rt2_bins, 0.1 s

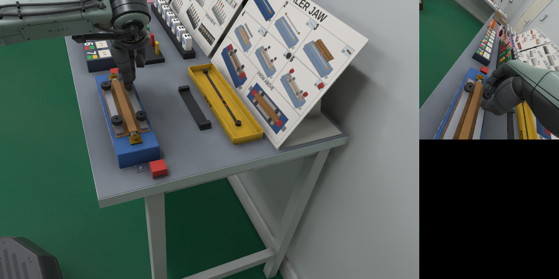R 604 24 876, 1 -1 -100, 32 95 0, 26, tips 19 34 148, 31 79 150, 8 79 150, -13 48 80. Base. Camera 375 -690 1361, 42 60 -68, 86 -51 7

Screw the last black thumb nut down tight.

0 128 128 128 128 128 161 199 128 128 128 128 128 128 128 128 128 128 128 128 128 128 128
